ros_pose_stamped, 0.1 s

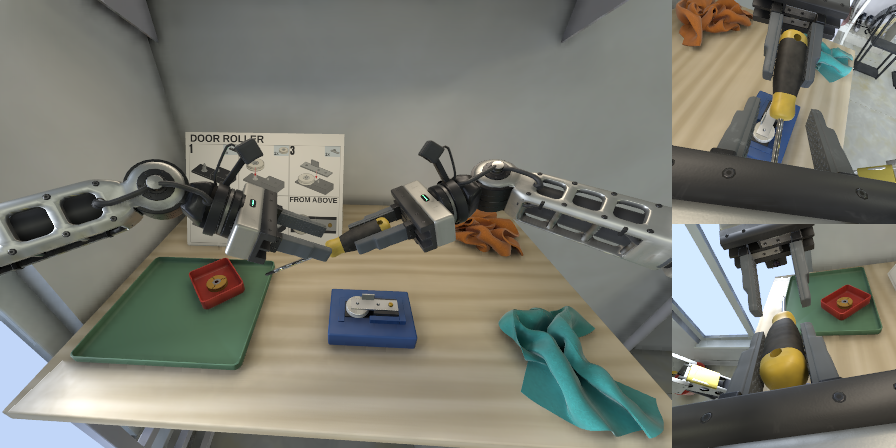R 445 -104 222, -2 95 -32, 100 2 0, 33. L 443 -41 224, 1 -88 -47, -100 -1 0, 46. Base. Head -9 34. Camera 127 -14 471, 81 -13 -57, -16 -99 0
right_pose: {position: {x: 0.4445, y: -0.1044, z: 0.2223}, orientation: {x: -0.570, y: -0.580, z: -0.407, w: 0.416}}
right_gripper: {position: 0.0329}
left_pose: {position: {x: 0.4431, y: -0.0412, z: 0.2242}, orientation: {x: 0.607, y: -0.605, z: 0.366, w: 0.363}}
left_gripper: {position: 0.0461}
base: {forward: 0.0000, left: 0.0000, turn_left: 0.000}
head: {pan: -0.164, tilt: 0.601}

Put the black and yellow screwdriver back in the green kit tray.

right_pose: {position: {x: 0.4445, y: -0.1044, z: 0.2226}, orientation: {x: -0.569, y: -0.580, z: -0.408, w: 0.417}}
right_gripper: {position: 0.0230}
left_pose: {position: {x: 0.4438, y: -0.0555, z: 0.2181}, orientation: {x: 0.604, y: -0.604, z: 0.369, w: 0.366}}
head: {pan: -0.161, tilt: 0.601}
